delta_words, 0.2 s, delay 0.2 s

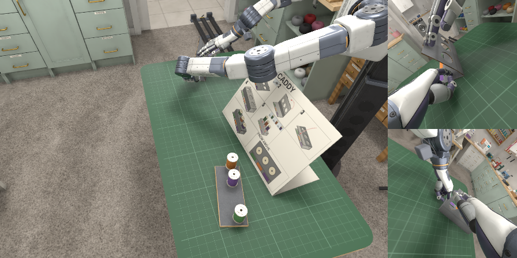R 128 705 1019, 0 100 1, -100 0 3, 31, tips 56 104 74, 27 144 97, 4 155 99, -17 145 98, -40 122 85. L 7 806 953, 18 98 2, 4 1 -100, 0, tips 33 -78 94, 29 -112 121, 5 -40 64, -10 -38 59, -22 -38 55. Base. Camera 1593, 0 76 65, 100 0 0

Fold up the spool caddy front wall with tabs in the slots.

R right 78 down 3 near 10 tipaway 0 open 1t500500500m500500501r500500500 L right 1 down 8 near 3 tipnear 2t500500501i496513504m500500500r500500500l500500500 B500500500
